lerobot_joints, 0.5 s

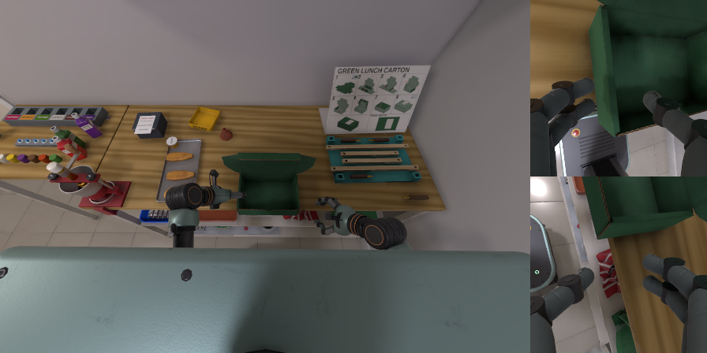R joints -39 22 133 35 -59 16, 317 -193 109, 45 40 -80, 89 -20 40, 47, tips 0 -33 145, 12 31 147, -12 32 146. L joints -21 -9 125 18 -81 82, 385 114 109, 38 -41 -83, -15 -91 38, 47, tips 0 33 146, 12 -31 147, -12 -31 147. Torso joints 818. Base. Head 1 62. Camera 115 -1 760, 47 1 -88, 1 -100 0
{"right_j1.pos": -39.5, "right_j2.pos": 22.0, "right_j3.pos": 132.9, "right_j4.pos": 35.4, "right_j5.pos": -58.7, "right_j6.pos": 15.8, "right_grip.pos": 38, "right_thumb_x.pos": 0.0, "right_thumb_y.pos": -32.9, "right_thumb_z.pos": 145.2, "right_index_x.pos": 11.5, "right_index_y.pos": 31.2, "right_index_z.pos": 146.6, "right_middle_x.pos": -11.5, "right_middle_y.pos": 31.8, "right_middle_z.pos": 146.1, "left_j1.pos": -21.4, "left_j2.pos": -9.1, "left_j3.pos": 124.6, "left_j4.pos": 18.2, "left_j5.pos": -81.5, "left_j6.pos": 81.5, "left_grip.pos": 38, "left_thumb_x.pos": 0.0, "left_thumb_y.pos": 33.1, "left_thumb_z.pos": 145.7, "left_index_x.pos": 11.5, "left_index_y.pos": -31.3, "left_index_z.pos": 146.5, "left_middle_x.pos": -11.5, "left_middle_y.pos": -31.2, "left_middle_z.pos": 146.8, "t1.pos": 817.6, "forward.pos": 0.0, "left.pos": 0.0, "turn_left.pos": 0.0, "pan.pos": 0.6, "tilt.pos": 61.9}

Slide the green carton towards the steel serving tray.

{"right_j1.pos": -39.6, "right_j2.pos": 22.1, "right_j3.pos": 132.9, "right_j4.pos": 35.4, "right_j5.pos": -58.6, "right_j6.pos": 15.8, "right_grip.pos": 38, "right_thumb_x.pos": 0.0, "right_thumb_y.pos": -33.2, "right_thumb_z.pos": 145.0, "right_index_x.pos": 11.5, "right_index_y.pos": 31.5, "right_index_z.pos": 146.4, "right_middle_x.pos": -11.5, "right_middle_y.pos": 32.1, "right_middle_z.pos": 146.2, "left_j1.pos": -18.0, "left_j2.pos": -8.7, "left_j3.pos": 113.2, "left_j4.pos": 18.8, "left_j5.pos": -74.5, "left_j6.pos": 82.8, "left_grip.pos": 37, "left_thumb_x.pos": 0.0, "left_thumb_y.pos": 33.6, "left_thumb_z.pos": 145.6, "left_index_x.pos": 11.5, "left_index_y.pos": -30.9, "left_index_z.pos": 146.5, "left_middle_x.pos": -11.5, "left_middle_y.pos": -30.8, "left_middle_z.pos": 146.8, "t1.pos": 817.6, "forward.pos": 0.0, "left.pos": 0.0, "turn_left.pos": 0.0, "pan.pos": 0.5, "tilt.pos": 61.9}
